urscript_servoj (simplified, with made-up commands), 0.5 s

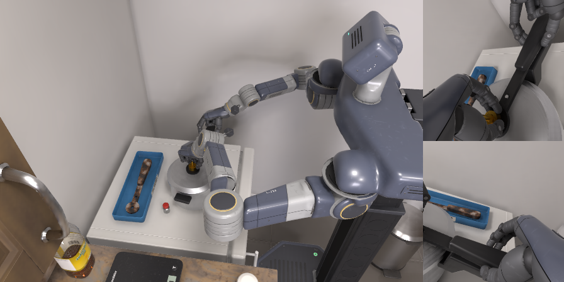R joints 79 67 -97 116 40 -49 62, 496 -227 1005, 21 33 -92, 97 -16 17, 28, tips 16 26 125, 23 68 125, 7 69 125, -10 42 56, -22 42 51. L joints 17 91 -99 89 67 -49 40, 515 -59 1011, 1 -1 -100, -74 67 -1, 13, tips 15 -33 123, 22 -56 122, 6 -66 125, -10 -43 56, -22 -42 51. Torso joints 639. Base. Camera 312 736 1894, 13 -72 -68, -99 -15 -2
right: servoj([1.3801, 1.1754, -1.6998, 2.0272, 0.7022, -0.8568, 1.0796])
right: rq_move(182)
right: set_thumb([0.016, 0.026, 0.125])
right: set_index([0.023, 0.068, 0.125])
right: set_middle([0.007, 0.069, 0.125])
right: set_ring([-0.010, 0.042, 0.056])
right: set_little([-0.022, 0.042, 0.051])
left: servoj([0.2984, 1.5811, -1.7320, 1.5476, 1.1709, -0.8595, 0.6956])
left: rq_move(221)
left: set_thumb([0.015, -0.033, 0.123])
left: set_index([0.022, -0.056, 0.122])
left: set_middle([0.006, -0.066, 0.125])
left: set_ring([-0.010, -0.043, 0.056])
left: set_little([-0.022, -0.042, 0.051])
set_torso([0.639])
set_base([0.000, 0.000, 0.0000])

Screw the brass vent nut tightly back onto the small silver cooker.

right: servoj([1.3790, 1.1730, -1.6990, 2.0269, 0.6978, -0.8578, 1.0814])
right: rq_move(222)
right: set_thumb([0.015, 0.044, 0.119])
right: set_index([0.023, 0.060, 0.123])
right: set_middle([0.006, 0.059, 0.122])
left: servoj([0.2993, 1.5792, -1.7303, 1.5425, 1.1728, -0.8604, 0.6916])
left: rq_move(255)
left: set_thumb([0.010, -0.045, 0.119])
left: set_index([0.022, -0.052, 0.122])
left: set_middle([0.006, -0.055, 0.121])
left: set_little([-0.021, -0.041, 0.051])
set_base([0.000, 0.000, -0.0002])
